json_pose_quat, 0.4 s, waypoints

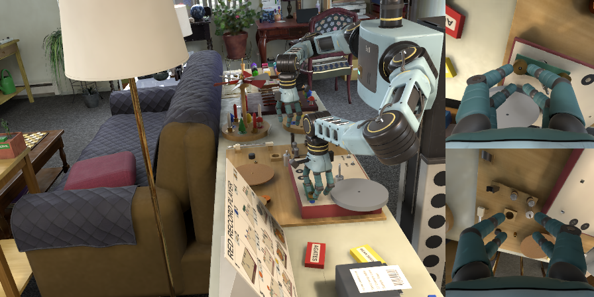R 341 -199 182, 0 0 -100, -35 94 0, 45, tips 18 -30 131, 19 31 131, -19 30 131, -19 -31 131. L 304 187 97, 0 0 -100, 31 -95 0, 20, tips 19 18 131, 19 -18 131, -19 -13 130, -19 13 130. Base. Camera 513 1294 772, 5 -91 -42, -100 -2 -10
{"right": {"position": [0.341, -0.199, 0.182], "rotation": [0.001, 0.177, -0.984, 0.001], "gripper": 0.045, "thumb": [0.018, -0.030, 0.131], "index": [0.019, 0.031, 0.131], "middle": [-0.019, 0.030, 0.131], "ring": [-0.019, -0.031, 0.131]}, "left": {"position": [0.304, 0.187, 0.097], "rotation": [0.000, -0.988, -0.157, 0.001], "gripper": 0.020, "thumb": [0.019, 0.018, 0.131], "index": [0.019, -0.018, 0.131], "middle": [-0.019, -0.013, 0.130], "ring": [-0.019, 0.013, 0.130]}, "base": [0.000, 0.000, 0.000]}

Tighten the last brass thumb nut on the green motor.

{"right": {"index": [0.019, 0.030, 0.131], "ring": [-0.019, -0.030, 0.131]}, "left": {"position": [0.306, 0.204, 0.096], "rotation": [0.000, -0.955, 0.297, 0.001], "gripper": 0.002, "thumb": [0.019, 0.005, 0.126], "index": [0.019, 0.001, 0.123], "middle": [-0.019, 0.002, 0.123], "ring": [-0.019, -0.002, 0.123]}}
